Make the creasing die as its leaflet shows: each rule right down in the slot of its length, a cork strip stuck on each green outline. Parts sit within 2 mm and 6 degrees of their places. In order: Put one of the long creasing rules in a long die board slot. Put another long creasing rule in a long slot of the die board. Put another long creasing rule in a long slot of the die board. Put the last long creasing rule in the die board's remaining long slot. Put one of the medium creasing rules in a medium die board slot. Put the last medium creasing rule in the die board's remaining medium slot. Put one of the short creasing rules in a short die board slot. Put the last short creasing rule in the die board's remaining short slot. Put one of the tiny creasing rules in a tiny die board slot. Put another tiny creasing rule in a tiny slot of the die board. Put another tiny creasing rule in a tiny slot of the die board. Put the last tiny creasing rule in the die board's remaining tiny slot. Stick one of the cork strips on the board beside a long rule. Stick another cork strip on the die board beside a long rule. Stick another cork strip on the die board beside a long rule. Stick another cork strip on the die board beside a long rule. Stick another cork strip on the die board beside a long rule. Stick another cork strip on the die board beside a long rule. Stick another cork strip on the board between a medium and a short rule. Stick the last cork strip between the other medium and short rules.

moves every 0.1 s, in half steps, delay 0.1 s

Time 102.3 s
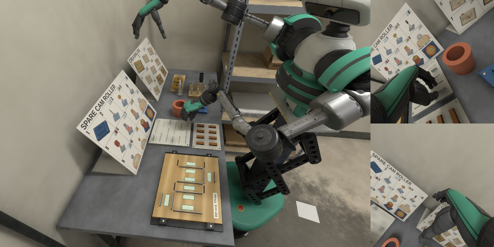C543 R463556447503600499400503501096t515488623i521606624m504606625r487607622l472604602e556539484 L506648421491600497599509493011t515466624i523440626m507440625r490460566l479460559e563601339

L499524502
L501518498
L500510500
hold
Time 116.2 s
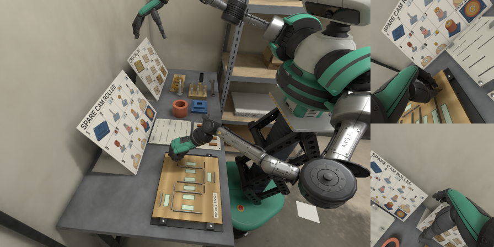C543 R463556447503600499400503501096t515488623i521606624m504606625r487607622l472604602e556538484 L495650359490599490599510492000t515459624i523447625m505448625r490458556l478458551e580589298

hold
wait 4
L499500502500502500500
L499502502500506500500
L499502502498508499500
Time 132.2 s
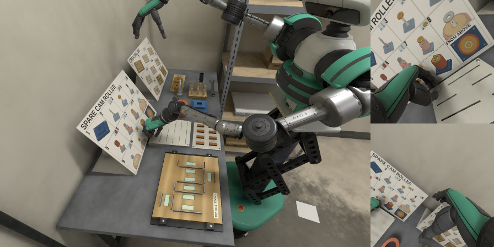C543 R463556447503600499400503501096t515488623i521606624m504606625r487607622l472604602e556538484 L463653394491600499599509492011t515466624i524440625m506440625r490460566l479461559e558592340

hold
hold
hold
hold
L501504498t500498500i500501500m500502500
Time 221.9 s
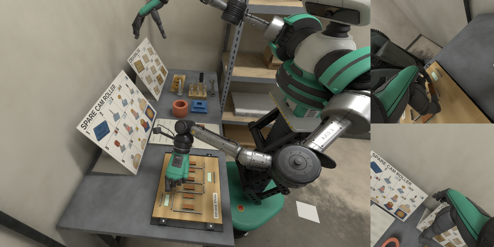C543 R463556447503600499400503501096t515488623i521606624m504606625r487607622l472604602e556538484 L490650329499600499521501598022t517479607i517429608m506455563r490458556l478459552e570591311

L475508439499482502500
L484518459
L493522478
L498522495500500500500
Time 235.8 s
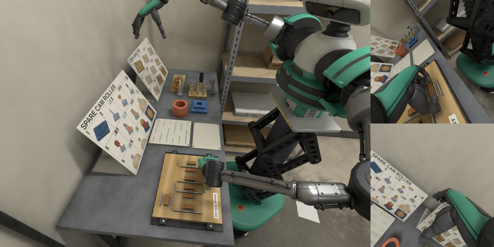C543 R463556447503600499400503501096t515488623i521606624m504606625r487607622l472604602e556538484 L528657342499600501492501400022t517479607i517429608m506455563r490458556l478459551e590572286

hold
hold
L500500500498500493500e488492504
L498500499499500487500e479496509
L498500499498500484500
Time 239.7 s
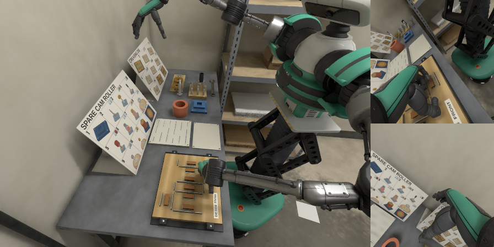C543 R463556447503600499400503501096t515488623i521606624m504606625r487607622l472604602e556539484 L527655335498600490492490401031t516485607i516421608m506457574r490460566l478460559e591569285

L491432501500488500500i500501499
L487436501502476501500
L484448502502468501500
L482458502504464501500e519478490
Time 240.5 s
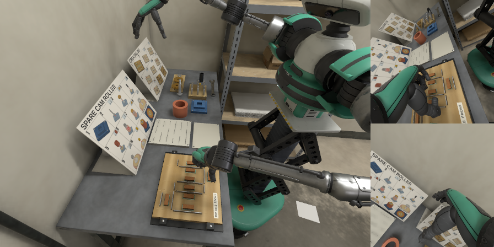C543 R463556447503600499400503501096t515488623i521606624m504606625r487607622l472604602e556538484 L521634335500600492529492405030t516485607i516422607m506457574r490460566l478460559e598563281

L474470501503462503500
L473472502503462503500
L471472502501462503500
L471472502502460501500
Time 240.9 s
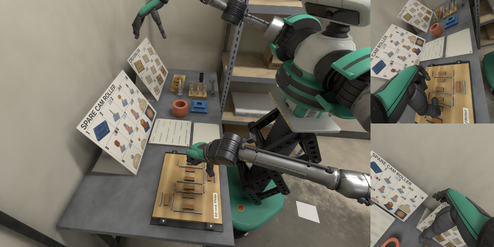C543 R463556447503600499400503501096t515488623i521606624m504606625r487607622l472604602e556539484 L516628336500600494554495416030t516485607i516422607m506457574r490460566l478460559e600561280

L473472502502460501500
L473472502503460503500
L472472500503462503500
L474472501501462503500
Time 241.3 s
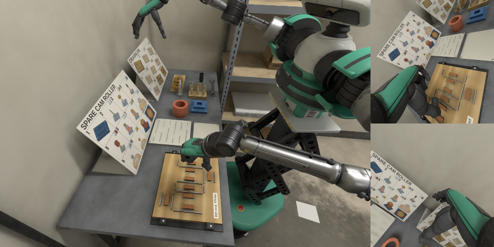C543 R463556447503600499400503501096t515488623i521606624m504606625r487607622l472604602e556539484 L510622336500600496575497434030t516485607i516422607m506457574r490460566l478460559e599560280

L473472502501462503500
L473472502501460503500
L471472502502460501500
L473472502502460501500
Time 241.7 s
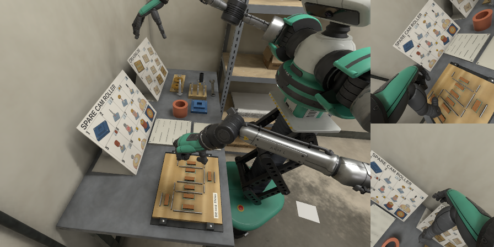C543 R463556447503600499400503501096t515488623i521606624m504606625r487607622l472604602e556539484 L506618336500600497588499453030t516485607i516422607m506457574r490460566l478460559e598560281

L471472502501462503500
L471472502501462503500
L470470501501466503500
L469468503501472503500
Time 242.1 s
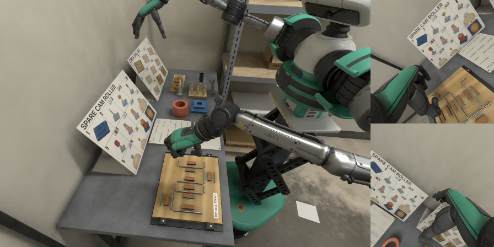C543 R463556447503600499400503501096t515488623i521606624m504606625r487607622l472604602e556539484 L500612336500600499598500479030t516485607i516422607m506457574r490460566l478460559e593559283

L474474501502482501500
L482482502500492500500e487488506
hold
hold
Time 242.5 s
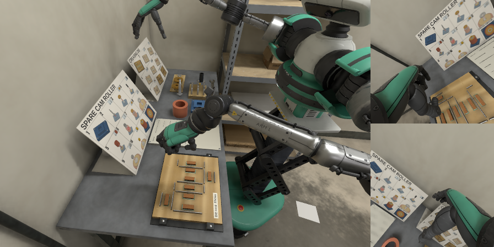C543 R463556447503600499400503501096t515488623i521606624m504606625r487607622l472604602e556539484 L495607337500600500600500492030t516485607i516422607m506457574r490460566l478460559e589558285

hold
L500498500
L500498500
hold
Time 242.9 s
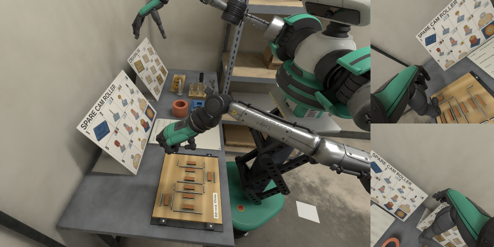C543 R463556447503600499400503501096t515488623i521606624m504606625r487607622l472604602e556538484 L495607337499600499600501492030t516485607i516422607m506457574r490460566l478460559e589557285

hold
hold
hold
hold
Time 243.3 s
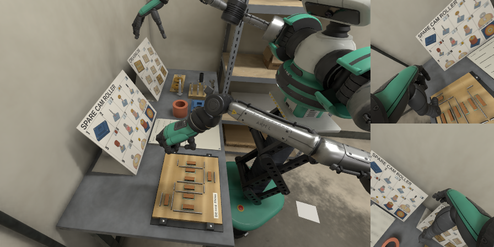C543 R463556447503600499400503501096t515488623i521606624m504606625r487607622l472604602e556538484 L494607337499600499600501492030t516485607i516422607m506457574r490460566l478460559e588557285

done
